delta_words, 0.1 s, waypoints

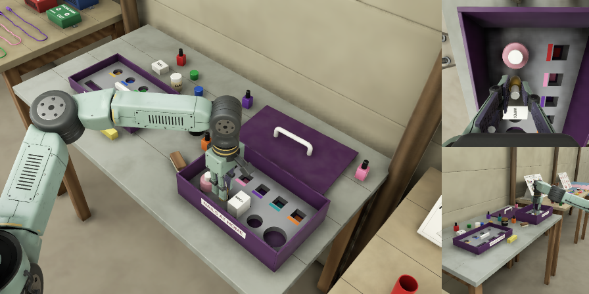R 17 846 682, 0 100 0, 69 0 72, 22. Base. Camera 914, 1 71 70, 100 -1 0

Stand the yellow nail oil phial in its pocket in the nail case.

R down 3 tipaway 0 close 5
